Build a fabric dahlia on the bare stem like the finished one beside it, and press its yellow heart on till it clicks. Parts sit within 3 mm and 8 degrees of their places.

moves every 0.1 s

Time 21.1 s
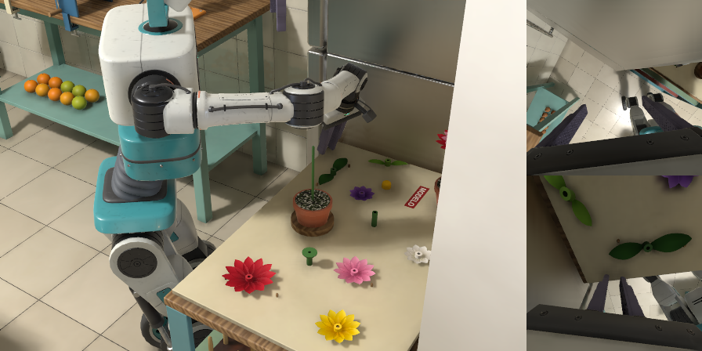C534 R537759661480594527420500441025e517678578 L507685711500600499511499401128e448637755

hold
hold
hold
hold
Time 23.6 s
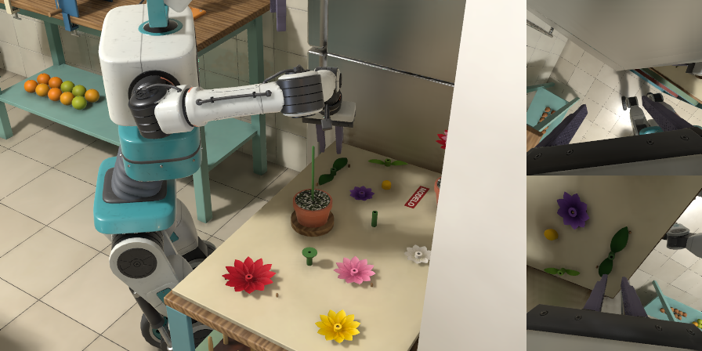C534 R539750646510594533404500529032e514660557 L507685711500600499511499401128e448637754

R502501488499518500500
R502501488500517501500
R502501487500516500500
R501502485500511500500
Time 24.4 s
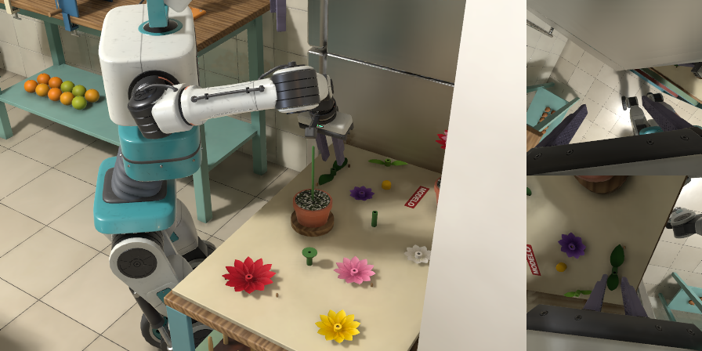C534 R540751636519594529416500554032e512654551 L507685711500600499511499401128e448637754

hold
hold
hold
R500506501
R500512501
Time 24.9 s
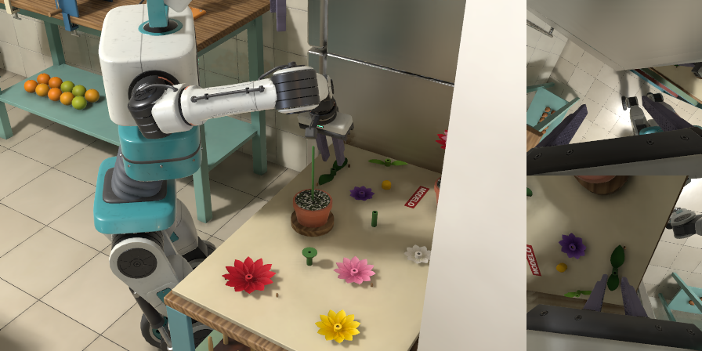C534 R540752636519594529416500554032e512655551 L507685711500600499511499401128e448637754

R500517500
R500518500
R500514500
R500509500
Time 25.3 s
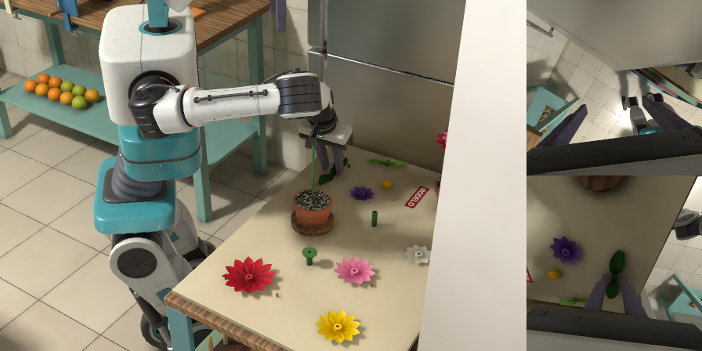C534 R540759636518594529416500554032e513659552 L507685711500600499511499401128e448637754

hold
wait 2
R500500500500500500479
hold
hold
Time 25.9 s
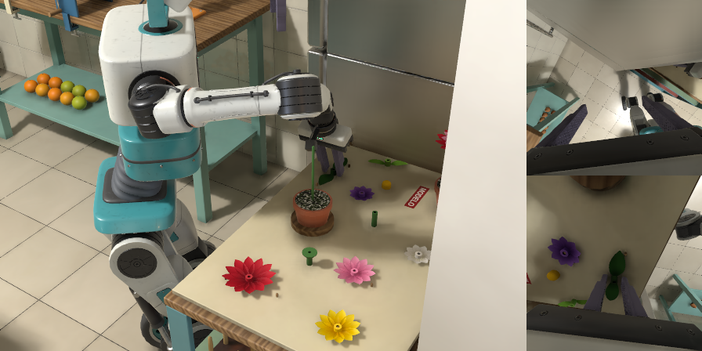C534 R540760636519594529416500554032e513659553 L507685711500600499511499401128e448637754

hold
hold
hold
R500496500
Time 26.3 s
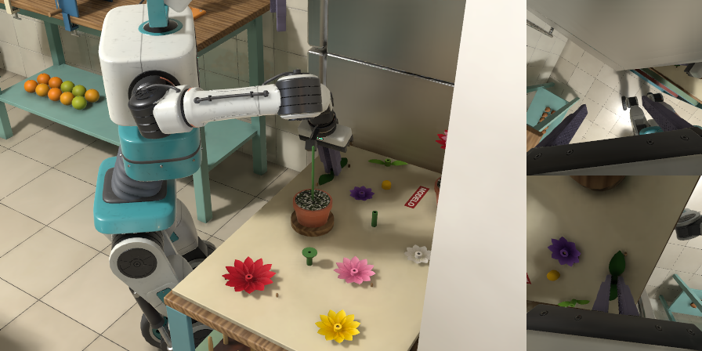C534 R540760636518594529416500554015e513659553 L507685711500600499511499401128e448637754

R500488500
R497477495
R492465487
R489458478e484476474
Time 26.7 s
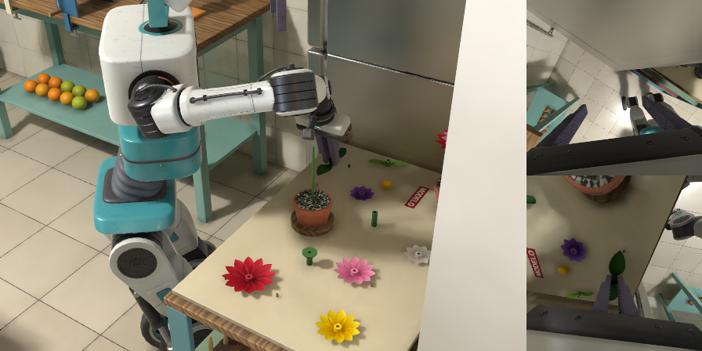C534 R538748632519594529416500554015e511654548 L507685711500600499511499401128e448637754

R486458473e479475468
R484459471
R483459469499501501500
R483460468
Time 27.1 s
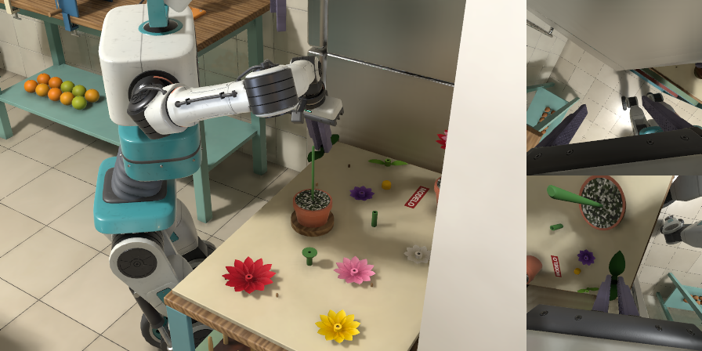C534 R531730619519594529416500554015e500645533 L507685711500600499511499401128e448637755

R483461468
R483461467
R483461467500501501500
R482463466e465501469
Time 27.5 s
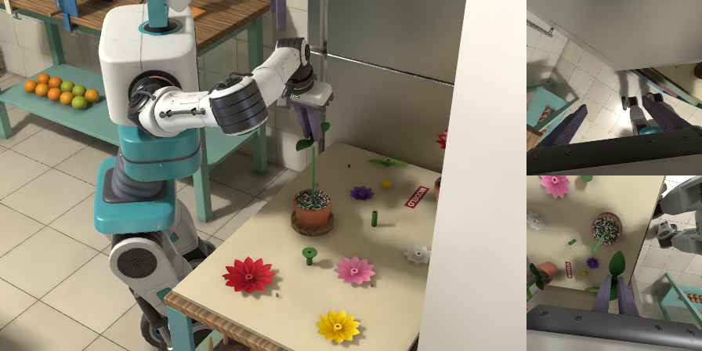C534 R523713605519594529417500555015e486644517 L507685711500600499511499401128e448637755

R481464465
R482471466
R483482468
R487492475
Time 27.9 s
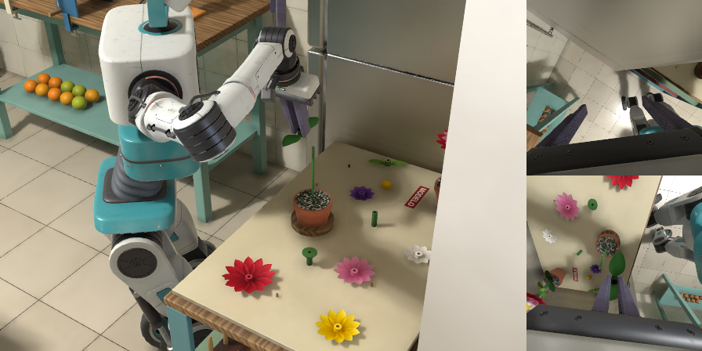C534 R516702591519594529417500555015e472649505 L507685711500600499511499401128e448637755

R491498484
R496500491
R498500495
hold
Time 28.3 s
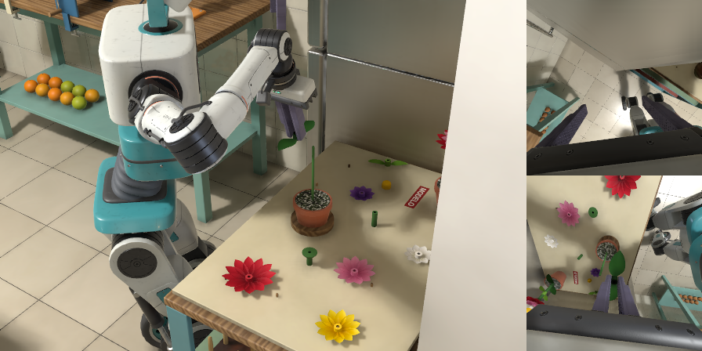C534 R514702588519594529417500555015e468652502 L507685711500600499511499401128e448637755

R500500499
hold
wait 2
R505501498
R511501497
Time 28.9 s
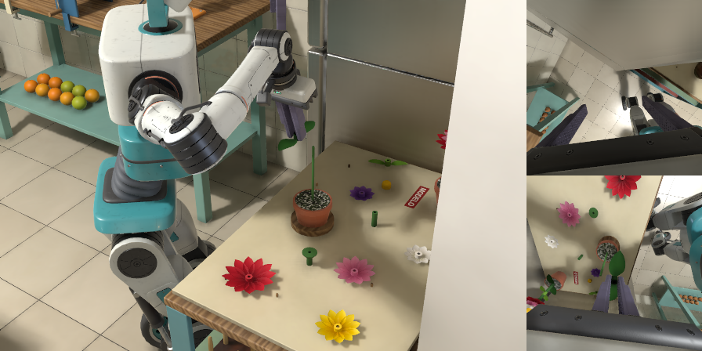C534 R515702587519594529417500555015e468653502 L507685711500600499511499401128e448637754

R516501496
R518502495
R515503496
R511503497
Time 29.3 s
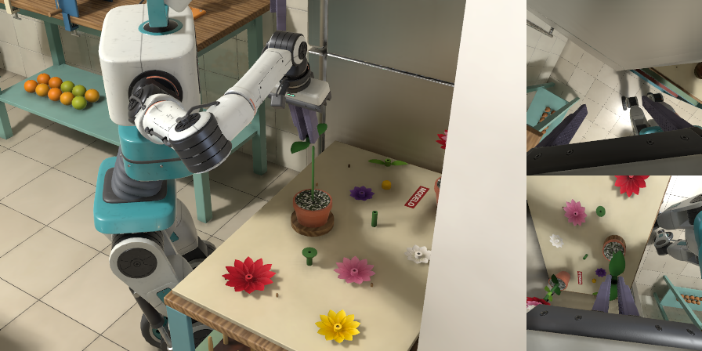C534 R521703585518594529416500555015e470653503 L507685711500600499511499401128e448637754

R506503498
R503504499
R501506500
R500509500e499499500
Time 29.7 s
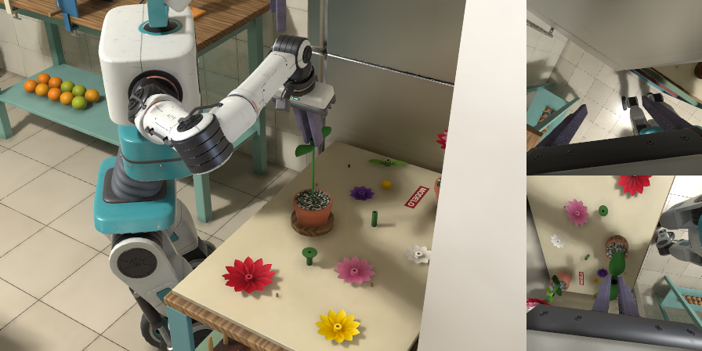C534 R523705585519594529417500555015e470653503 L507685711500600499511499401128e448637754

R500516500
R500524500
R500536500
R500546500
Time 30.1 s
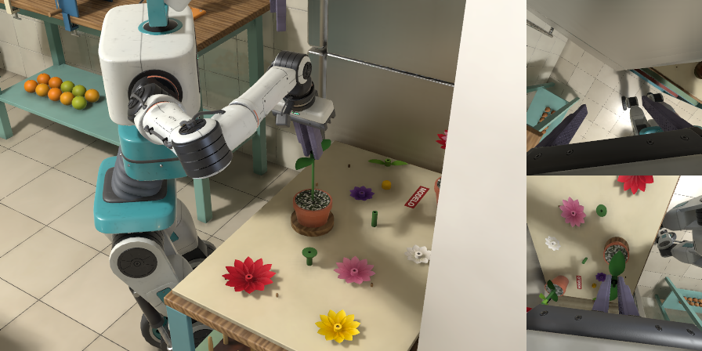C534 R523716585519594529416500555015e470656502 L507685711500600499511499401128e448637755

R500551500
R500550500
R500543500
R500533500
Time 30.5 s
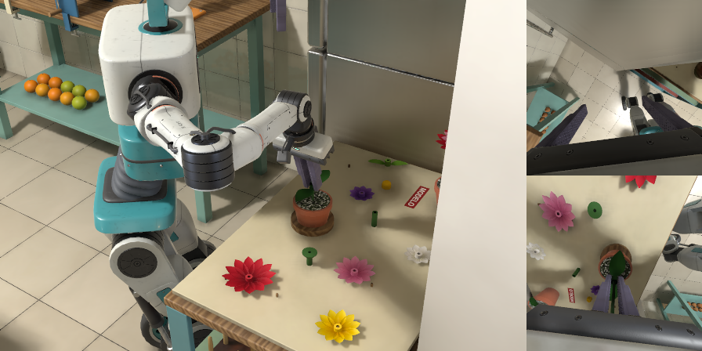C534 R523737585519594529416500555015e472662502 L507685711500600499511499401128e448637755

R500521500
R500510500e501508499
R500503500
R500501499
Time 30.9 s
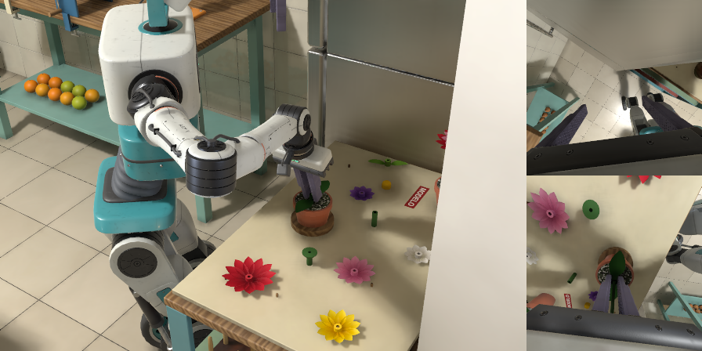C534 R523743585519594529417500555015e473665502 L507685711500600499511499401128e448637755

hold
hold
R500501500499500500515
hold
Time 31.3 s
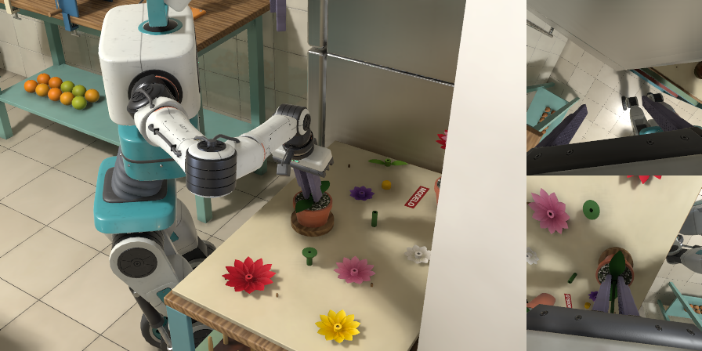C534 R523743585519594528417500555015e473665502 L507685711500600499511499401128e448637755

hold
R500500500
hold
hold
R500496500
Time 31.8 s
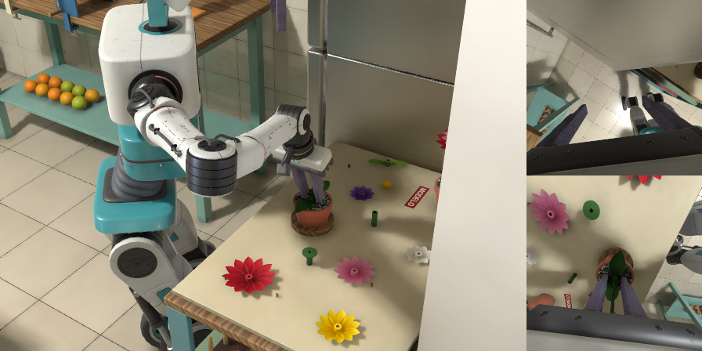C534 R523743585519594528417500555030e474665502 L507685711500600499511499401128e448637755

R500488500
R500474500
R500460500
R500451500
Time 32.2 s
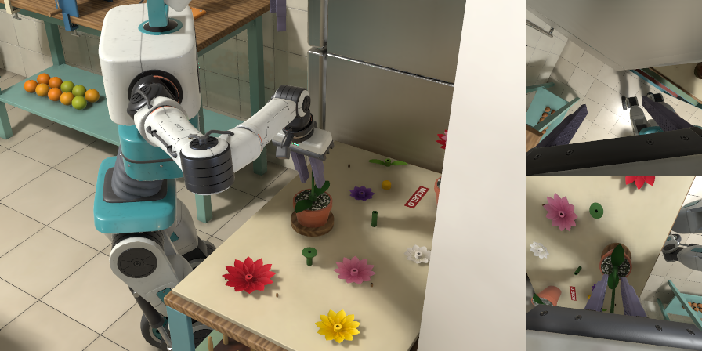C534 R523729585519594528417501555030e472663501 L507685711500600499511499401128e448637755

R501447500e497483502
R501446501
R503447501500499501500
R515459499498498502500
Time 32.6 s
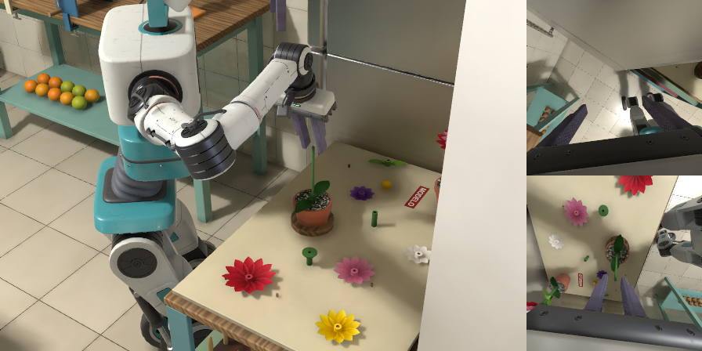C534 R524706585518594528416500554030e471656503 L507685711500600499511499401128e448637754

R535478498494497504500
R546501497492496505500e533479528
R545521497493496504500e532489527
R539536496493496503500e530500524
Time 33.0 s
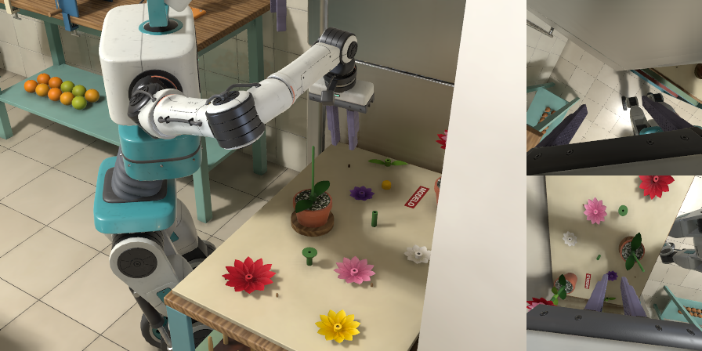C534 R542708583510598519413499549030e484648513 L507685711500600499511499401128e448637754

R532545496492496503500e529505524
R527550497491496503500e527507524
R524551497491496503500
R521552496492495503500
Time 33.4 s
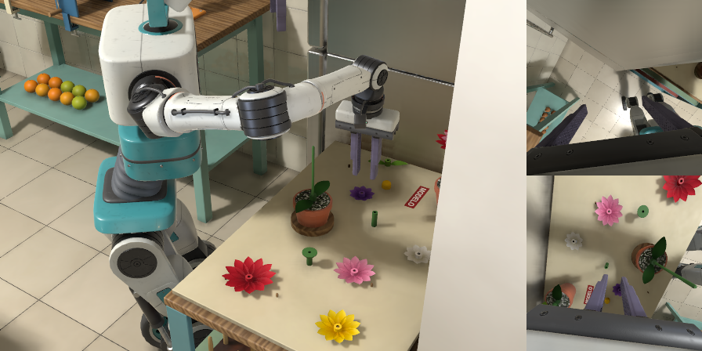C534 R554729582503600507410499544030e497651524 L507685711500600499511499401128e448637755

R520552496493496502500
R516545497494497501500
R510534498496498501500
R505523499
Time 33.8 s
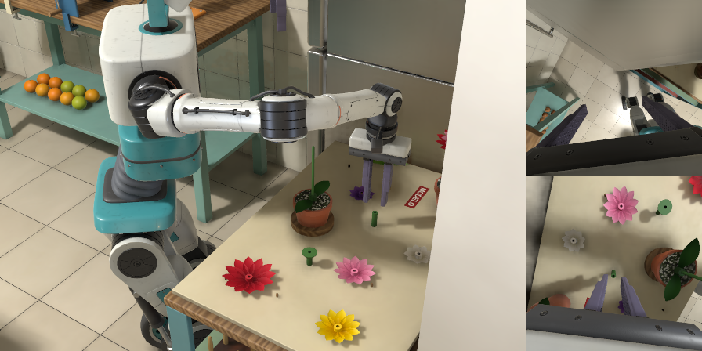C534 R560746581499600500408499540030e505659533 L507685711500600499511499401128e448637754

R502514500
R501507499
R500502499
hold
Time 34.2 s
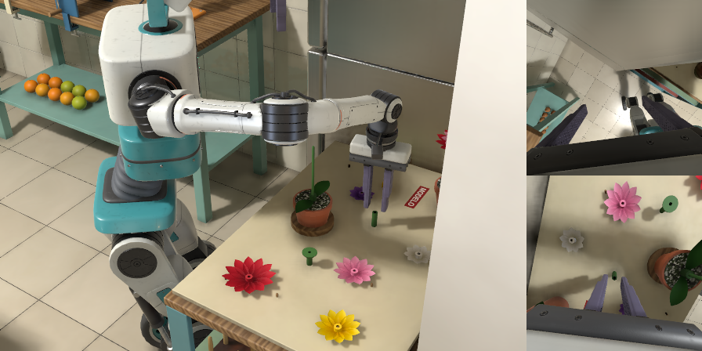C534 R560749581500600500408500540030e506661533 L507685711500600499511499401128e448637754

hold
hold
R500506500
R499512500
R499516500
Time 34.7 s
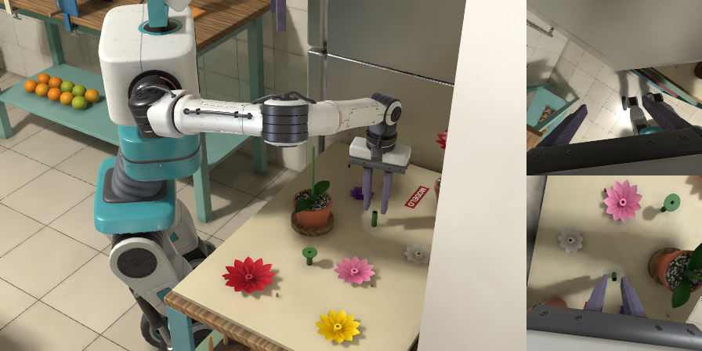C534 R560752581500600500408500540030e506662533 L507685711500600499511499401128e448637755

R499517500
R500514500
R500509500
R500504500
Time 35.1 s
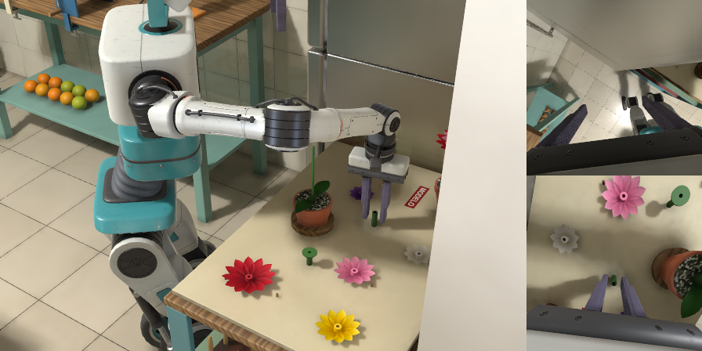C534 R560757581500600500408500540030e507665534 L507685711500600499511499401128e448637755

hold
hold
hold
R500500500500500500479
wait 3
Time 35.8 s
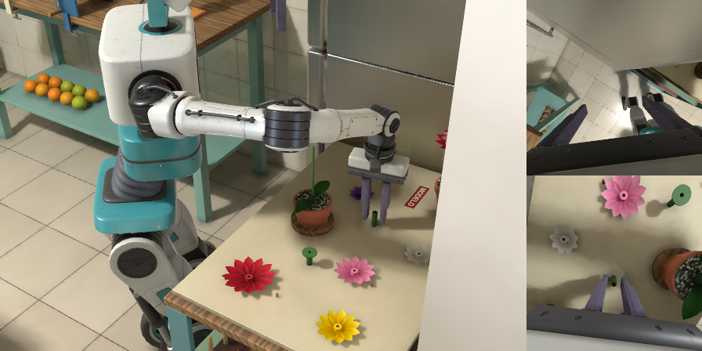C534 R559758581500600500408500540027e507665534 L507685711500600499511499401128e448637754

hold
R500500500
R500496500e500496501
R500488500e498492499
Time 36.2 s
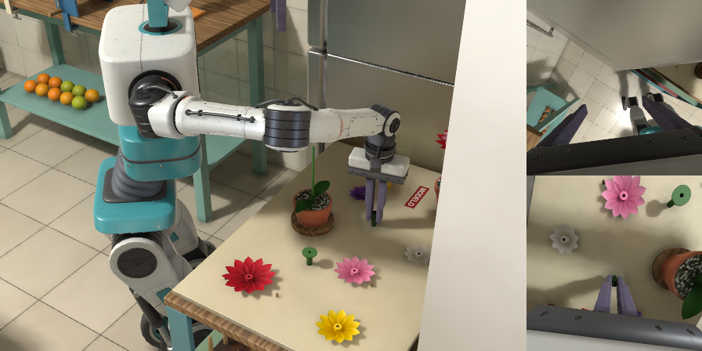C534 R560757581500600500408500540012e507664534 L507685711500600499511499401128e448637754

R498475500e495486496
R492462500
R486453501
R480451500
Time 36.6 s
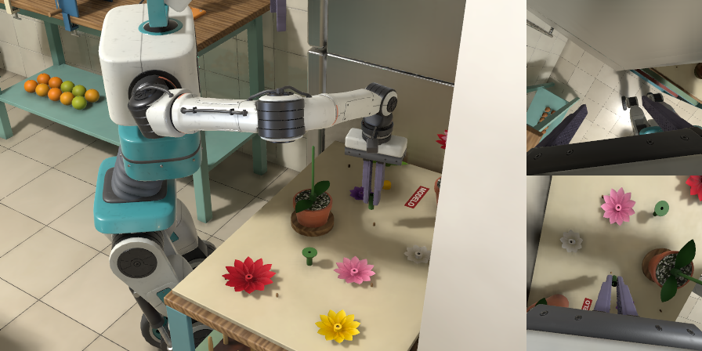C534 R556742581500600500408500540012e503657530 L507685711500600499511499401128e448637755

R476452500
R475452501
R474453501e483479490
R473454500e483479491
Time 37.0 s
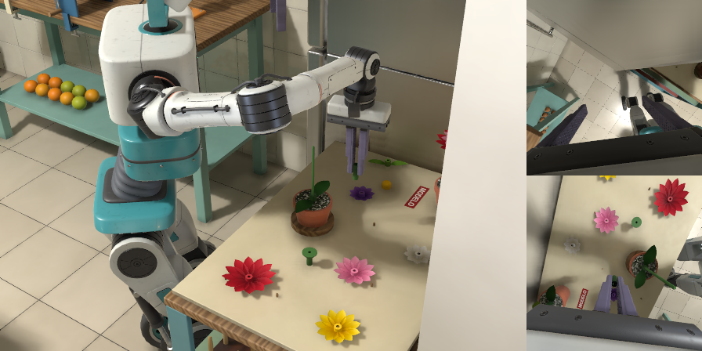C534 R546721581501600500408501540012e496648525 L507685711500600499511499401128e448637755

R471454500e483482491
R470456501e483484492
R469464501
R468477501
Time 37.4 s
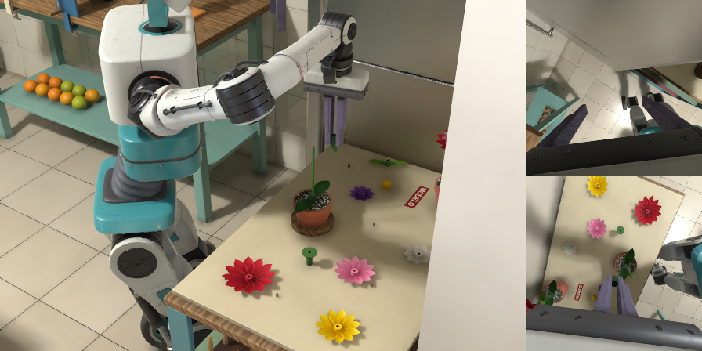C534 R533703581501600500408501540012e488641521 L507685711500600499511499401128e448637754

R473489501
R482497500
R490500500
R495501500
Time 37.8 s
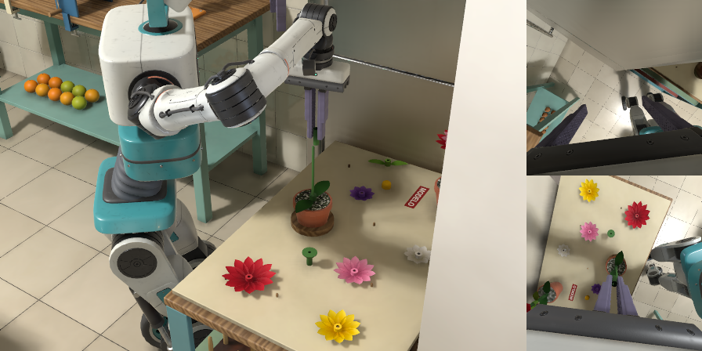C534 R524700582500600500408500540012e485640518 L507685711500600499511499401128e448637754

hold
hold
R500500500
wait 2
R500500503
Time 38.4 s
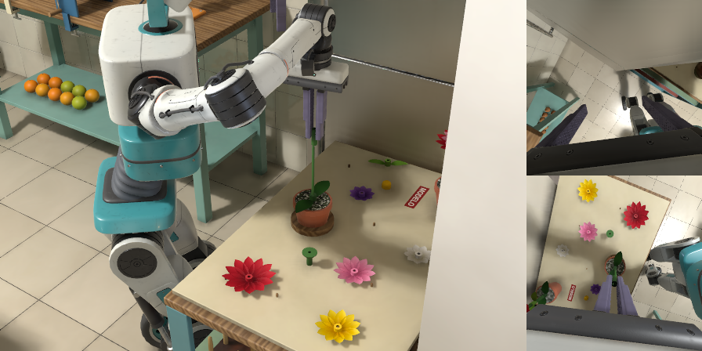C534 R523700582500600500408500540012e485641518 L507685711500600499511499401128e448637754

R499501506
R499502507
R499503506
R500504504
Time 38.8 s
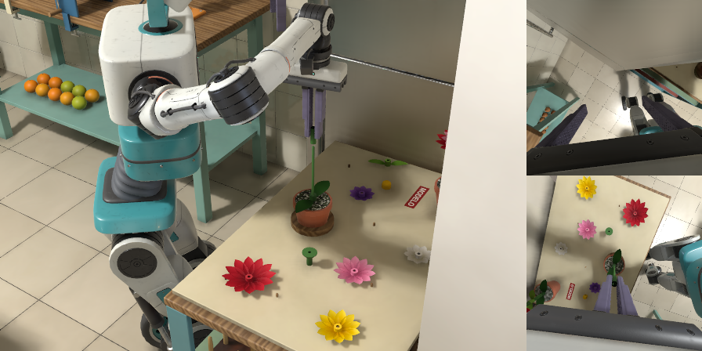C534 R523701584500600500408500540012e486640519 L507685711500600499511499401128e448637754

R500505502
R500506500
R500509500
R500515500
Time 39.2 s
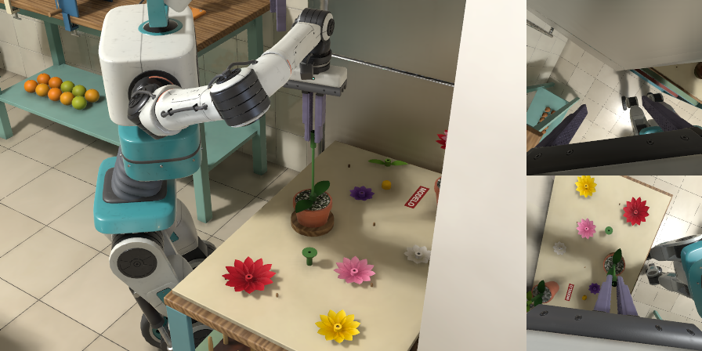C534 R523704585500600500408500540012e487641519 L507685711500600499511499401128e448637754

R500522500e501505497
R500532500e503508497
R500541500e505512497
R500546500
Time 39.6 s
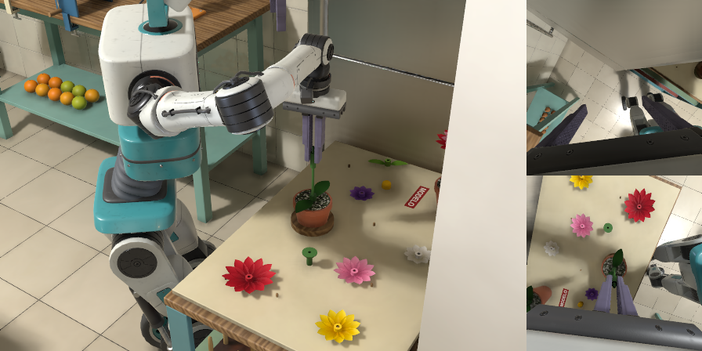C534 R523720585500600500408500540012e488645519 L507685711500600499511499401128e448637755

R500545500
R499538500
R500529500
R500518500
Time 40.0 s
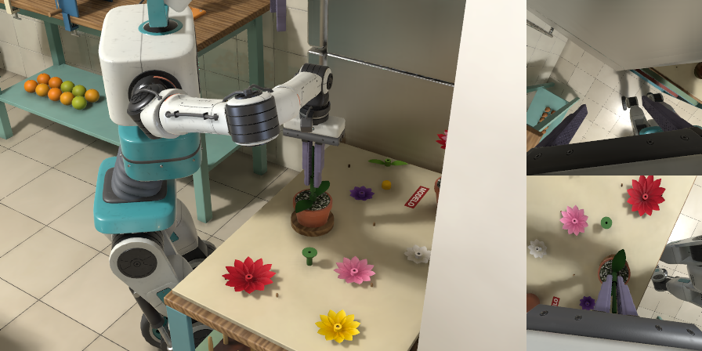C534 R523735585500600500408500540012e492651519 L507685711500600499511499401128e448637755

R500509500
R500503500
R500501500
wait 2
R500500500500500500518
hold
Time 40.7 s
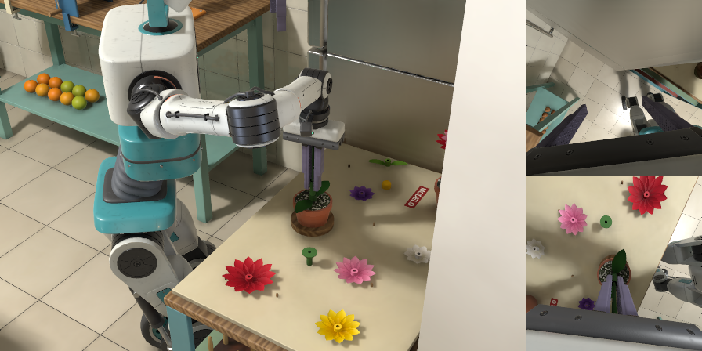C534 R523736585500600500408500540012e492652518 L507685711500600499511499401128e448637754

hold
hold
hold
hold
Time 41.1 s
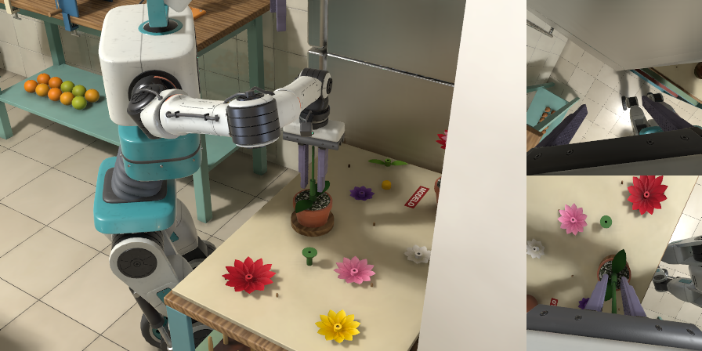C534 R523736585500600500408500540030e492652518 L507685711500600499511499401128e448637754

R500495500
R500488500
R500475500e494488499
R500461500e491483499
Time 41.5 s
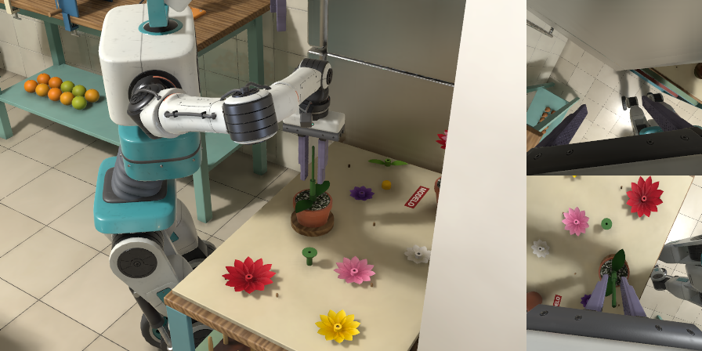C534 R523728585500600500408500540030e491650518 L507685711500600499511499401128e448637754

R500451500e491482501
R500447500e491483501
R506453506501500500500e496483507
R514465517503500499500
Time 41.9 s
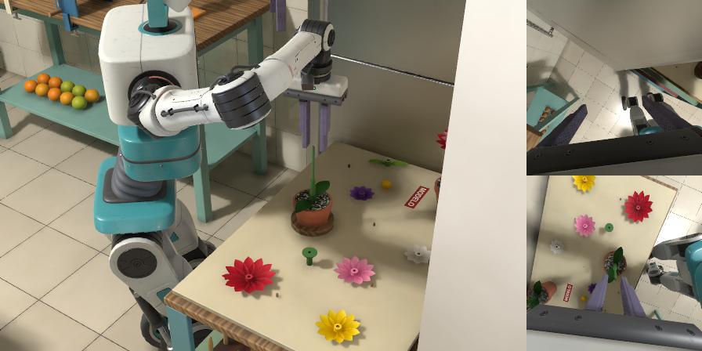C534 R525707587501600502408500540030e487642519 L507685711500600499511499401128e448637755

R523484527503500499500
R530505533502500499500
R533519536503500498500
R534524538506500497500
